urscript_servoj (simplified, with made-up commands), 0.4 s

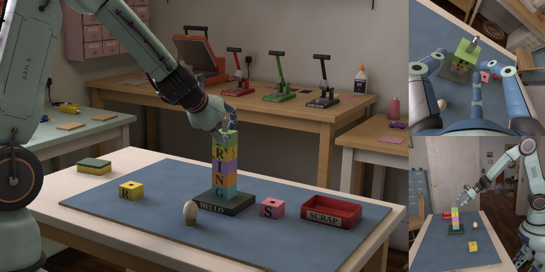R joints 24 4 125 115 19 -36, 519 -162 229, 79 -6 -61, -7 -100 0, 48, tips 0 -66 147, 14 8 147, -13 7 147. Torso joints 266. Base. Camera -663 -801 586, 83 49 -27, 51 -86 1
servoj([0.4219, 0.0767, 2.1816, 2.0147, 0.3399, -0.6366])
rq_move(168)
set_thumb([0.000, -0.066, 0.147])
set_index([0.014, 0.008, 0.147])
set_middle([-0.013, 0.007, 0.147])
set_torso([0.266])
set_base([0.000, 0.000, 0.0000])

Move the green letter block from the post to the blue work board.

servoj([0.3887, 0.1813, 2.1099, 2.1495, 0.3393, -0.7606])
rq_move(167)
set_base([0.000, 0.000, -0.0001])
